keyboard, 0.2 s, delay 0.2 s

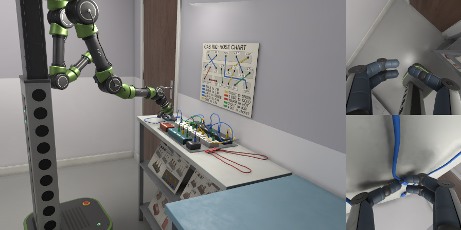R -12 477 1772, 11 77 63, -79 -31 52, 7, tips 0 -12 129, 12 12 131, -12 12 131. L -513 276 1958, -9 94 33, 87 24 -43, 16, tips 0 17 130, 12 -16 131, -12 -16 130. Base. Camera 1334, 1 24 97, 100 -3 0

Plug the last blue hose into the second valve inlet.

R> x2 thumb 0 1 0
